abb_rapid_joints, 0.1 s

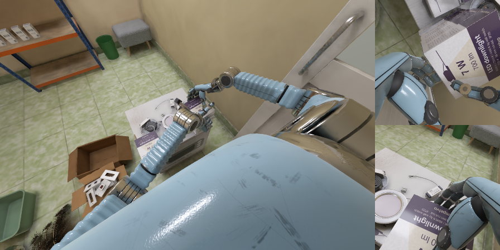R joints 7 63 -17 99 69 -47 19, 459 -317 735, -33 30 -90, 94 10 -31, 108, tips 16 23 126, 25 155 127, 6 156 127, -11 156 123, -28 156 103. L joints 32 -6 -58 88 23 -63 172, 355 -322 768, 22 -98 -1, -2 -1 100, 108, tips 16 -23 126, 25 -155 127, 6 -155 127, -11 -156 122, -28 -156 103. Torso joints 361. Camera 110 -36 1300, 40 -26 -88, -53 -85 0
T_ROB_R: MoveAbsJ [6.8,62.7,-16.7,98.9,68.8,-47.0,18.6], vmax, fine, tool0;
T_ROB_R: g_MoveTo 108.0;
T_ROB_R: Set_thumb [16.1,22.8,126.3];
T_ROB_R: Set_index [25.3,155.0,127.0];
T_ROB_R: Set_middle [6.4,155.7,127.1];
T_ROB_R: Set_ring [-10.9,156.1,122.7];
T_ROB_R: Set_little [-28.0,155.9,103.0];
T_ROB_L: MoveAbsJ [31.9,-5.9,-58.1,87.9,22.7,-62.5,172.5], vmax, fine, tool0;
T_ROB_L: g_MoveTo 108.0;
T_ROB_L: Set_thumb [16.1,-22.9,126.4];
T_ROB_L: Set_index [24.8,-155.0,127.4];
T_ROB_L: Set_middle [6.5,-155.1,127.3];
T_ROB_L: Set_ring [-11.4,-155.9,122.4];
T_ROB_L: Set_little [-28.0,-155.7,103.1];
Set_torso [361.4];

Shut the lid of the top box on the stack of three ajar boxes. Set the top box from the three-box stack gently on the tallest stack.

T_ROB_R: MoveAbsJ [7.0,62.4,-17.3,98.1,69.1,-47.1,17.7], vmax, fine, tool0;
T_ROB_R: Set_index [25.5,153.2,127.5];
T_ROB_R: Set_middle [5.6,150.3,128.3];
T_ROB_R: Set_ring [-11.4,154.8,123.2];
T_ROB_L: MoveAbsJ [31.9,-5.9,-58.4,87.0,21.8,-61.5,172.1], vmax, fine, tool0;
T_ROB_L: Set_index [28.3,-154.9,128.1];
